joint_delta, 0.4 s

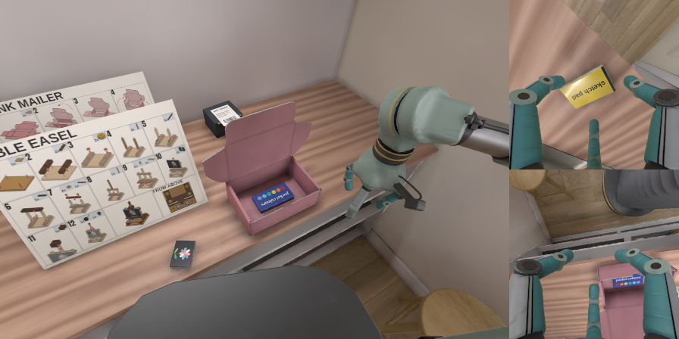R joints 71 63 -69 130 128 -122 37, 370 -289 951, 0 1 -100, 34 94 1, 70, tips 0 -43 146, 38 22 146, -38 21 146. L joints 18 85 -35 56 121 -87 -99, 290 747 838, 0 -1 -100, 2 100 -1, 97, tips 0 57 146, 49 -28 146, -49 -28 147. Torso joints 374. Base. Head -8 49. Camera 102 -9 1406, 65 -9 -75, -14 -99 0

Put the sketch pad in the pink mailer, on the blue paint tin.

R500500500500500500501501t500500500i500500500m500500500 L496490499495485514496499t500500500i500500500m500500500 B500500500
